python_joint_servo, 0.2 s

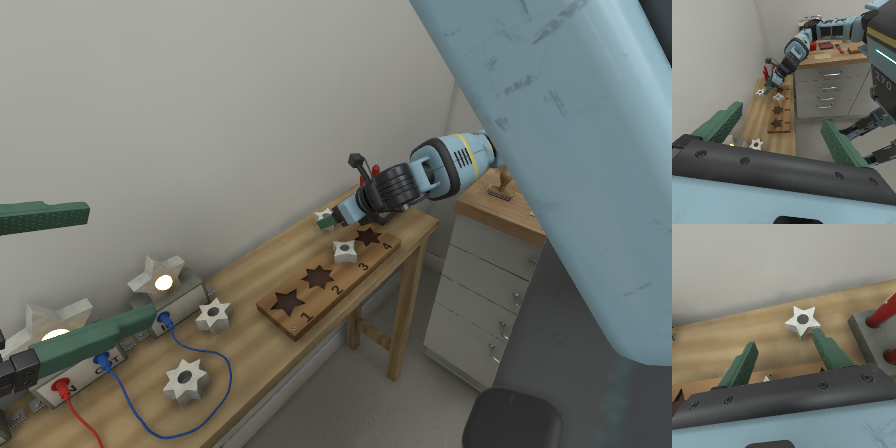R joints 109 54 -92 117 -147 70 80, 600 -255 86, 74 -6 -67, -8 -100 0, 77. L joints 94 45 -21 95 -57 91 -56, 490 210 370, -1 -92 -40, -93 16 -34, 110. Torso joints 390. Base. Camera 218 255 566, 47 -63 -62, -81 -59 -1
right.servo_j([1.896, 0.939, -1.608, 2.041, -2.560, 1.219, 1.390])
right.gripper.move(0.077)
left.servo_j([1.633, 0.788, -0.374, 1.665, -0.997, 1.583, -0.973])
left.gripper.move(0.110)
torso.move(0.390)
base.move(0.000, 0.000, 0.000)

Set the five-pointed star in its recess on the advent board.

right.servo_j([1.881, 0.954, -1.596, 1.926, -2.569, 1.101, 1.316])
